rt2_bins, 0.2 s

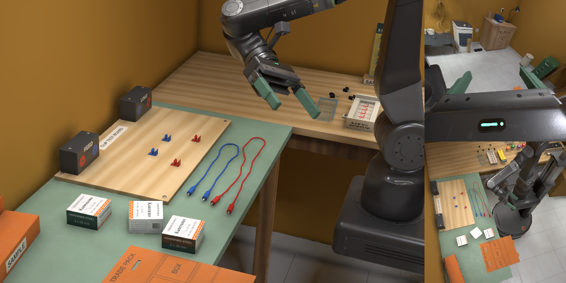R 268 229 1118, -70 63 -34, 51 78 38, 110. Base. Camera 19 1468 1662, 28 -85 -45, -94 -34 5

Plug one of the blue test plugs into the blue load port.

0 143 125 122 124 130 121 0 128 128 128
